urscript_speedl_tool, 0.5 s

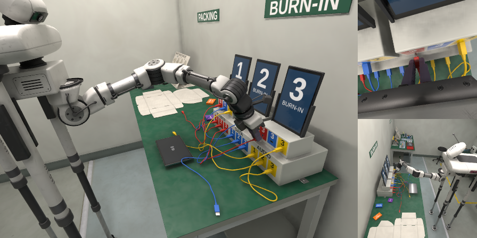R 253 415 627, 44 89 14, 29 0 -96, 11. Base. Camera 546, -4 45 89, 100 10 0

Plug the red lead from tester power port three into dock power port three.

speedl(in_tool([-0.001, 0.001, -0.016, 0.00, 0.00, 0.00]), a=5)
rq_move(254)
set_base([0.000, 0.000, 0.000])
